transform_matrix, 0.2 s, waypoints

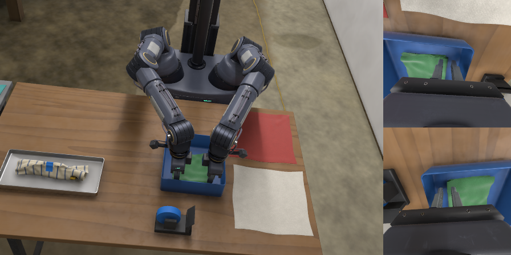R 649 -58 61, -1 4 -100, -100 0 1, 20. L 650 64 61, -1 -3 -100, 100 1 -1, 20. Base. Camera 1533 -121 1248, -68 7 -73, -3 99 12
right matrix: 0.002 -1.000 -0.010 0.649 -0.999 -0.002 0.035 -0.058 -0.035 0.010 -0.999 0.061; gripper: 0.020
left matrix: -0.006 1.000 -0.011 0.650 0.999 0.006 -0.035 0.064 -0.034 -0.011 -0.999 0.061; gripper: 0.020
base: 0.000 0.000 0.000

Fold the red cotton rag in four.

right matrix: 0.002 -1.000 0.001 0.647 -0.999 -0.002 0.037 -0.058 -0.037 -0.002 -0.999 0.082; gripper: 0.025
left matrix: -0.005 1.000 0.001 0.646 0.999 0.006 -0.033 0.064 -0.033 0.000 -0.999 0.082; gripper: 0.025
